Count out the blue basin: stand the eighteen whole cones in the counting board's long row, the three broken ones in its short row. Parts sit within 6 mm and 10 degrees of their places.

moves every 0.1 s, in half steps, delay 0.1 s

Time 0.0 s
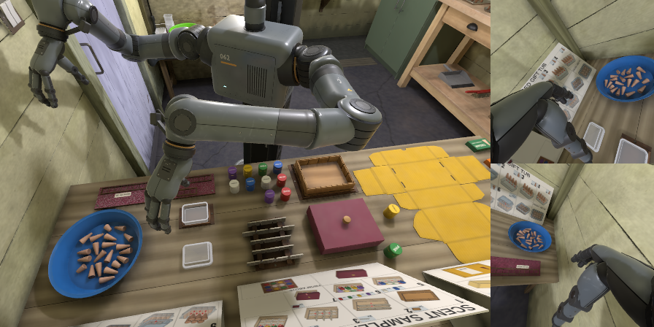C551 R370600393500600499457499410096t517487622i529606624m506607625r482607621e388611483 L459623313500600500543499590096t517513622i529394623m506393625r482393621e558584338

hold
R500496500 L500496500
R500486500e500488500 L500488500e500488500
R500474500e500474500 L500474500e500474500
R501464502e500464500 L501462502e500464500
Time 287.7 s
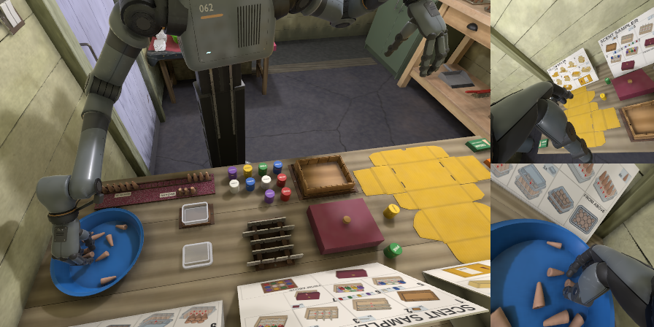C551 R384677300500600501501501400008t517529623i525564625m506544575r487540567e387609410 L613582400500600500449500586096t517513622i529394623m506393625r482393621e594583494

hold
hold
R500502500
R500504500
hold
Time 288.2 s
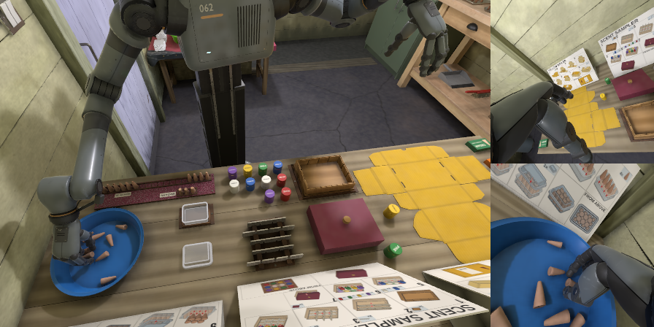C551 R383678300500600501501501400008t517529623i525564625m506544575r487540567e387609410 L613582400500600500449500586096t517513622i529394623m506393625r482393621e594583494

hold
Rt500503500i500497500
Rt500505500i499495500
Rt500505500
Rt500501500i500499500
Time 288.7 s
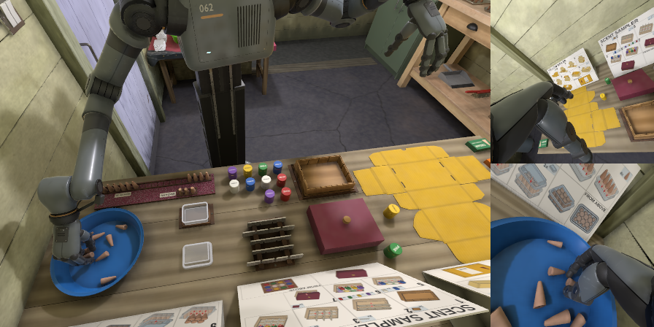C551 R384678300500600501501501400005t516531624i525562625m506544575r487540567e387609410 L613582400500600500449500586096t517513622i529394623m506393625r482393621e594583494

Rt501503499i500496498m500500498r500500499
R500502500m500500497r500500497
R500502500t501505499i499495499
R500502500m500500497r500500497
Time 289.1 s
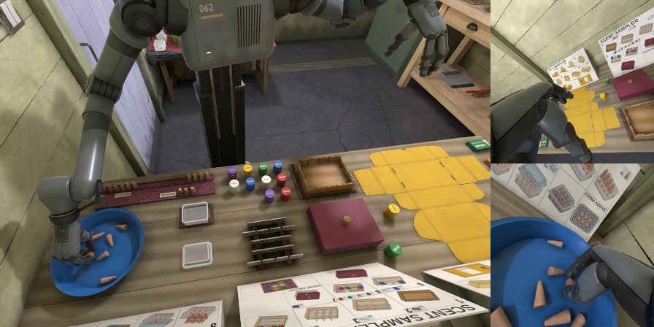C551 R384678300500600501501501400004t516531624i525561624m506544573r487540565e387609410 L613582400500600500449500586096t517513622i529394623m506393625r482393621e594583494

Rr500501498
Rm500500498
hold
hold
R500498500
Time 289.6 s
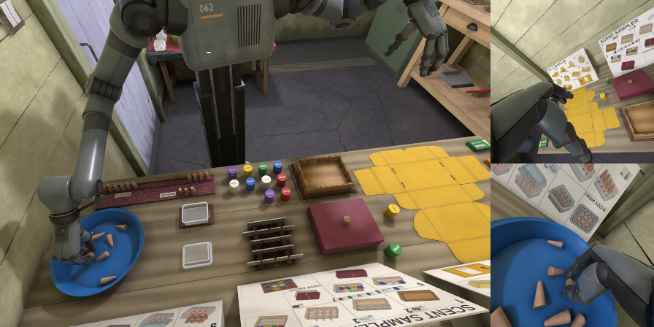C551 R384678300500600501501501400004t516532624i525560625m506544570r487541562e387609410 L613582400500600500449500586096t517513622i529394623m506393625r482393621e594583494

R500492500
R498476501
R502462506
R516448526500502500500
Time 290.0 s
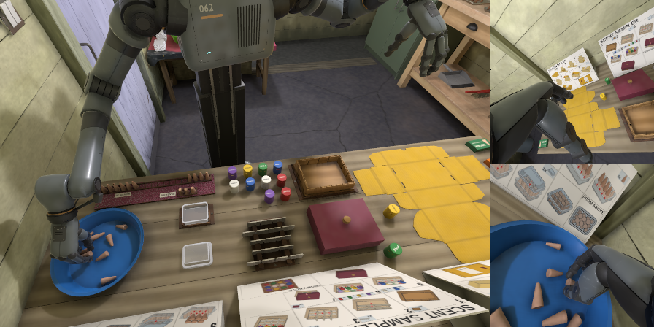C551 R383674300500600501501501400004t516532624i525561625m506544570r487541562e386608411 L613582400500600500449500586096t517513622i529394623m506393625r482393621e594583494

R533442552500504500500
R552460581500506500500
R567482603500508500500
R575496613502510499500
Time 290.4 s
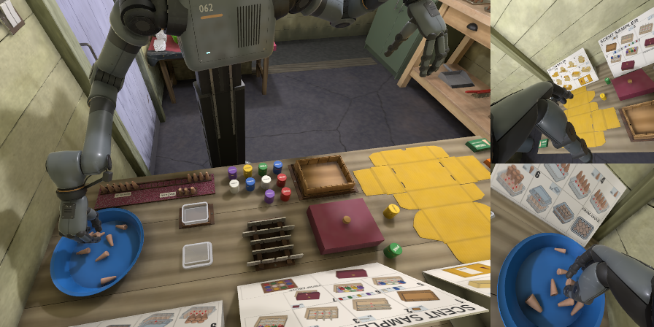C551 R393665313499600501497501400004t516532624i525561625m506544570r487541562e386607423 L613582400501600500449500586096t517513622i529394623m506393625r482393621e594583494

R575502613502510499500
R576510610502510499500
R572522605502510499500
R557540583500508500500
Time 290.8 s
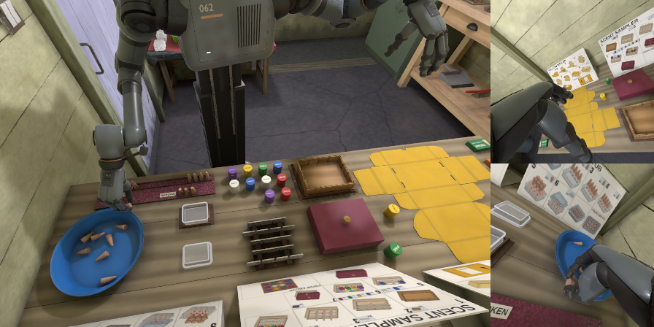C551 R409666338499600501490501401004t516532624i525561625m506544570r487541562e397608447 L613582400501600500449500586096t517513622i529394623m506393625r482393621e594583494

R538554556500504500500
R520552529
R505540509
R500520500
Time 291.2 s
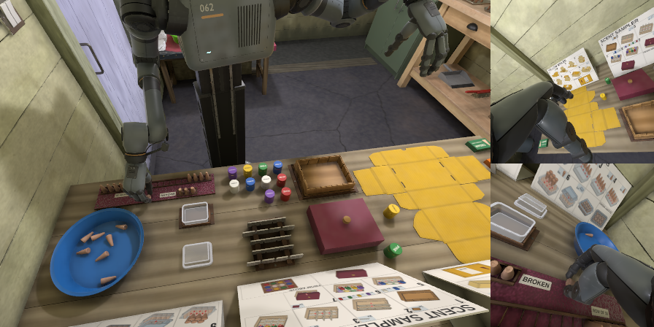C551 R416676348499600501487501401004t516532624i525561625m506544570r487541562e409608458 L613582400500600500449500586096t517513622i529394623m506393625r482393621e594583494

R500506500
hold
hold
Rt502503499i500497499
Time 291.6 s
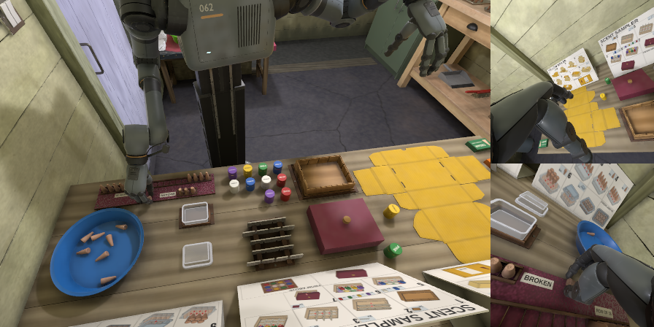C551 R417677348499600501487501401004t516532624i525561625m506544570r487541562e409608458 L613582400500600500449500586096t517513622i529394623m506393625r482393621e594583494

Rt501501500i500499500
Rt500499500i500501500
Rt500499500i500501500
Rt500498500i500502500
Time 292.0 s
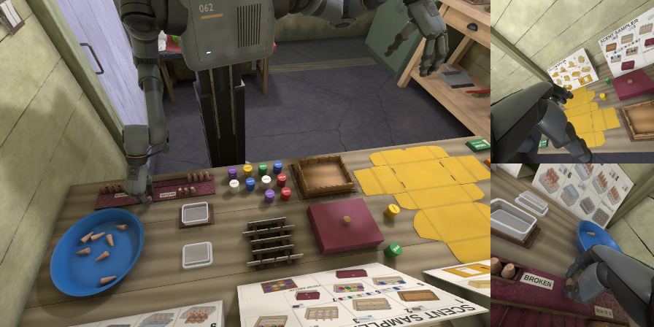C551 R416677348500600502487502401005t516531624i525562626m506544570r487541562e409608458 L613582400500600500449500586096t517513622i529394623m506393625r482393621e594583494

Rt500497500i500502500
Rt500496500i500503500
Rt500496500
Rt500496501i500501500
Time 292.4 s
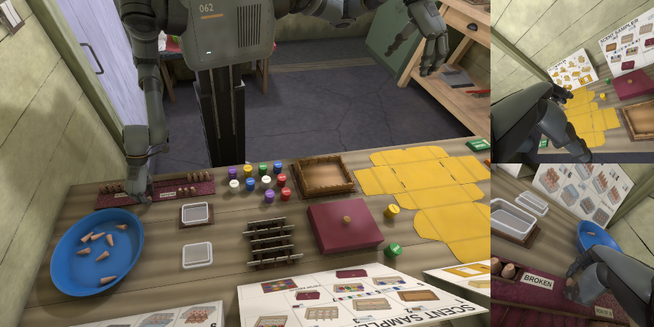C551 R416677348499600502487502401008t516529623i525565625m506544570r487541562e409608458 L613582400500600500449500586096t517513622i529394623m506393625r482393621e594583494

Rt500496501
hold
Rt500497500
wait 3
R489506498514504480500
R479508495526508460500
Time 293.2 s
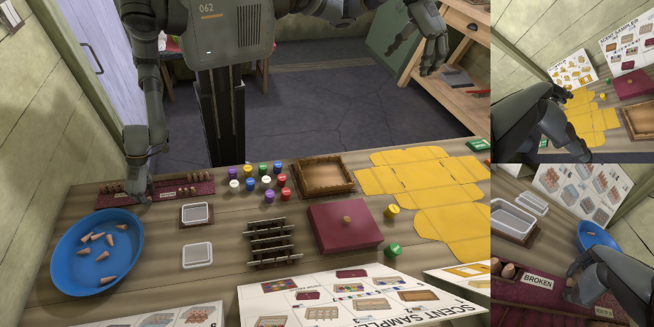C551 R416678348501600503487503401011t516527623i525565625m506544570r487541562e409608458 L613582400500600500449500586096t517513622i529394623m506393625r482393621e594583494

R480508493526508460500
R483506494520508469500
R490502497511504483500
Rt499502500
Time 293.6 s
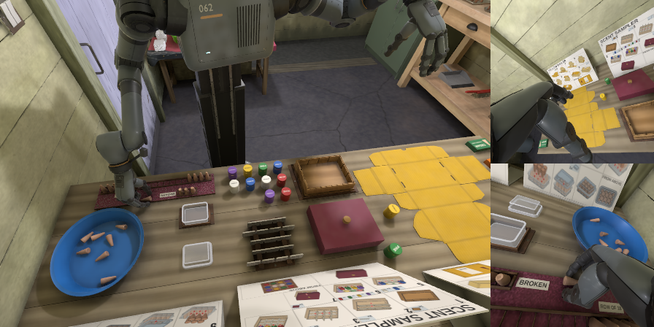C551 R413679347528594518484523404012t516525624i525564625m506544570r487541562e396606450 L612582400501600500449500586096t517513622i529394623m506393625r482393621e594583494

hold
Rt500502500i500501500
Ri500501500
Rt500501500
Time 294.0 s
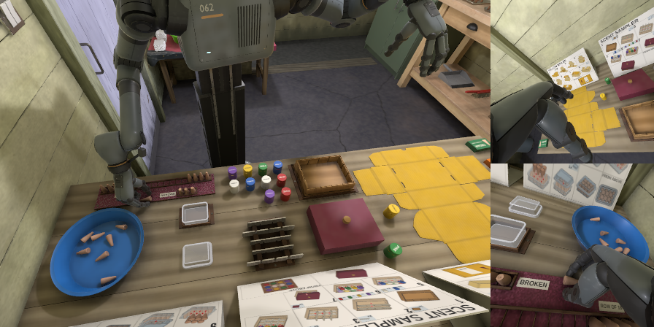C551 R413679348529594519484524404011t516527624i525565625m506544570r487541562e396606449 L613582400500600500449500586096t517513622i529394623m506393625r482393621e594583494

Rt501503500i500496500m500500505r500499505
R499498496500498500500t501506500i500494500
R497498493500496500500
R497498493500496500500t500505500i499493500r500500501
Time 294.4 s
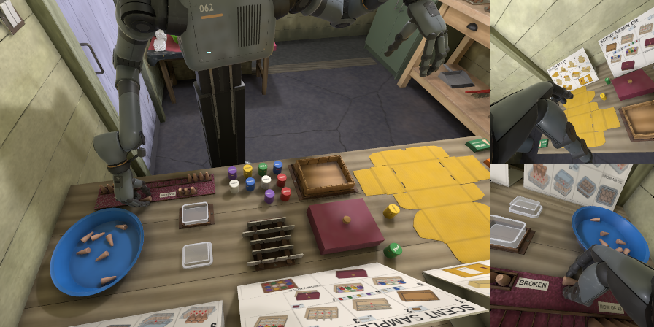C551 R413678347528594519485524404005t517530624i525560625m506544574r487540567e395606449 L613582400500600500449500586096t517513622i529394623m506393625r482393621e594583494

hold
Rt501503499i500495498m500500499r500500499
Rt501504499i500497498m500500497r500500497
hold
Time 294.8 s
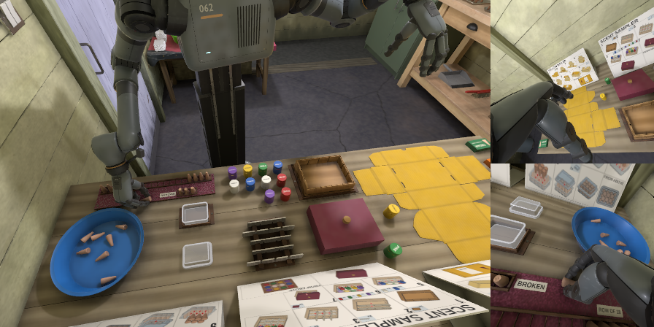C551 R413678346528594519487524404003t516531624i524557625m506544574r487540566e394606448 L613582400500600500449500586096t517513622i529394623m506393625r482393621e594583494

R500498500t501504499m500500497r500500497
R500492500
R502478506500500504500
R503464514498500511500
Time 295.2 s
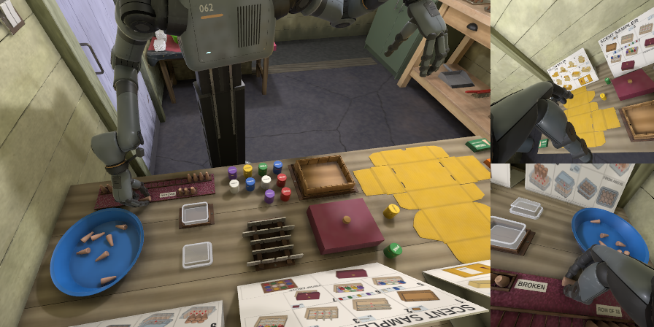C551 R413677347528594519486524404002t517532624i524558625m506544571r487540563e394605448 L613582400500600500449500586096t517513622i529394623m506393625r482393621e594583494

R506450532497500531500
R508438548496498553500
R509436552495496566500
R508446548494490573500
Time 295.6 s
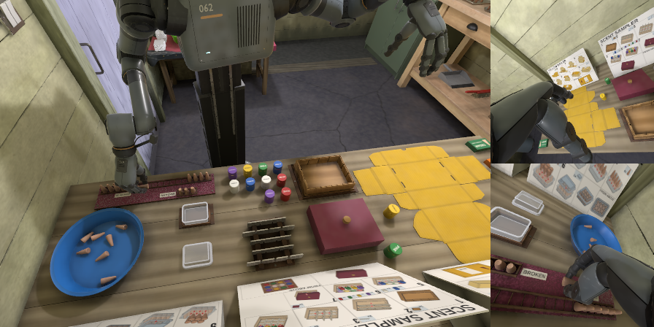C551 R413665354499599517482517403002t517532624i524558625m506544571r487540563e398603456 L613582400501600500449500586096t517513622i529394623m506393625r482393621e594583494

R505468535494482573500m500500499r500501499
R498492518492474569500e487494494
R495516504488468569500e477496483
R495534498482468567500e478502476
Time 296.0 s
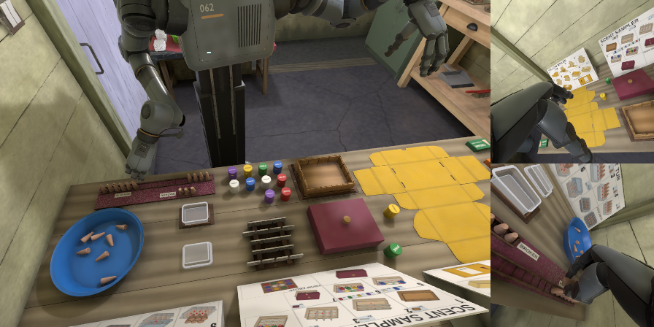C551 R412659360447584506492502400002t517532624i524558625m506544570r487541562e399601460 L613582400500600500449500586096t517513622i529394623m506393625r482393621e594583494

R493546503474474566500e487512473
R488550509467482564500e497522469
R490548512463490555500
R490544512464496546500
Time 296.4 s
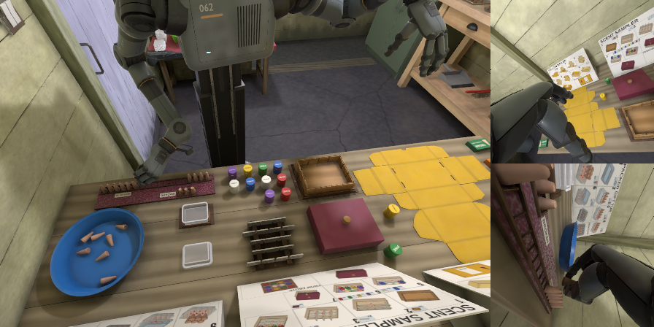C551 R409668361414548481512483402002t517532624i524558625m506544570r487541562e397603454 L613582400500600500449500586096t517513622i529394623m506393625r482393621e594583494

R491536510473498531500
R494526507484500519500
R497514503493500509500
R498504501
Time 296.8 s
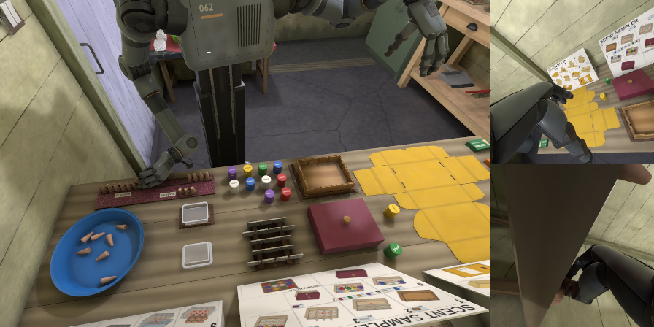C551 R407674362407524473519469407002t517532624i524558625m506544570r487541562e401610447 L613582400500600500449500586096t517513622i529394623m506393625r482393621e594583494

hold
hold
hold
R500506500498502501500
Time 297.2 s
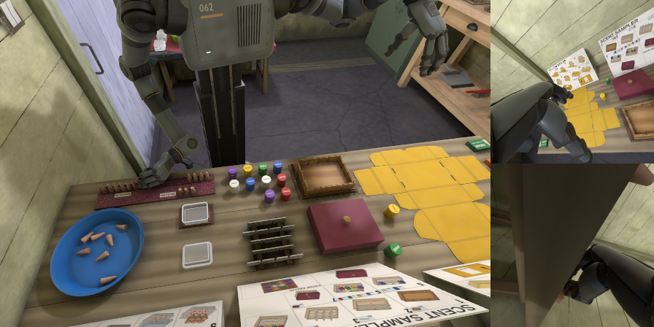C551 R407674362407524473519469407002t517532624i524558625m506544570r487541562e401611447 L613582400500600500449500586096t517513622i529394623m506393625r482393621e594583494

R500514500
R501516497
R499514498
R500508500
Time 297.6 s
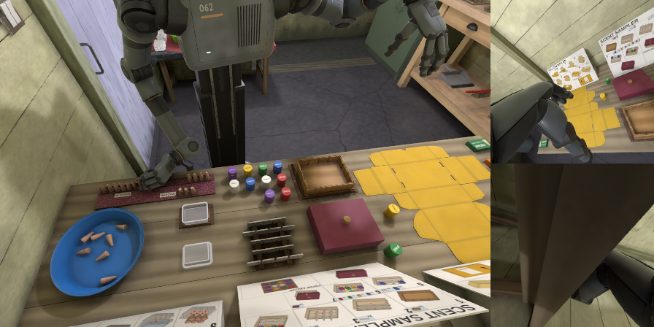C551 R407677362406523473519468407002t517532624i524558625m506544570r487541562e402612446 L613582400500600500449500586096t517513622i529394623m506393625r482393621e594583494

hold
hold
Rt502502499i500497499
Rt501501500i500499500
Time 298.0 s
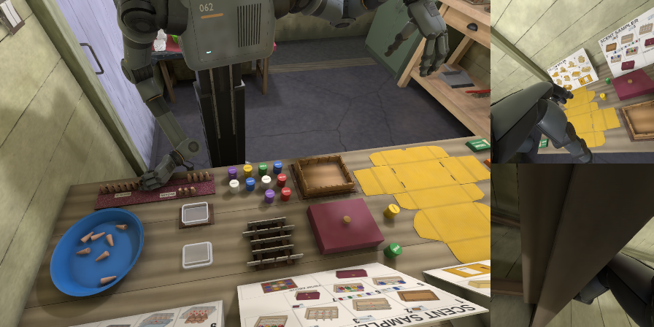C551 R407677362406523473519468407002t516533623i525558625m506544570r487541562e403612445 L613582400500600500449500586096t517513622i529394623m506393625r482393621e594583494

Rt500499500i500501500
Rt500498500i500501500
Rt500497500i500502500
Rt500496500i500502500
